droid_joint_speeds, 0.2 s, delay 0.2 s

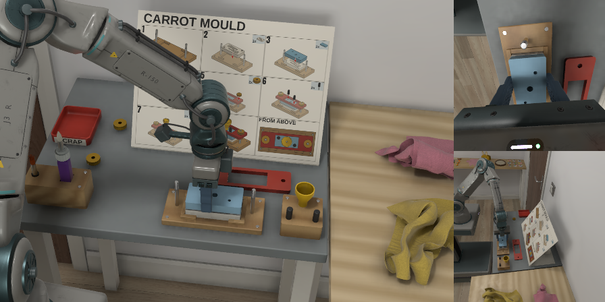R joints -11 39 -60 117 44 50 12, 420 -254 54, -1 -1 -100, 100 8 -1, 56. Torso joints 445. Base. Camera -459 -434 982, 73 12 -67, 19 -98 3

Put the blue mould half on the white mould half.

[0.00, 0.01, 0.01, 0.00, 0.01, -0.01, 0.00, 0.59, 0.000, 0.000, 0.000, 0.00]
